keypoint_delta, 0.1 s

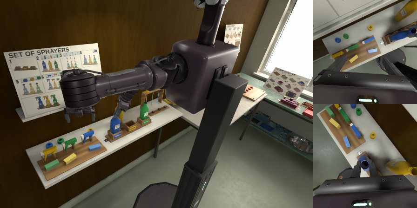R -158 712 948, -40 91 -10, -24 0 97, 22. L -309 641 784, -7 96 25, 97 0 26, 110. Base. Camera 1691, 7 53 84, 99 -13 0

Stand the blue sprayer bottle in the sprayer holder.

R499504500507500477495501524 L500500500 B500500500
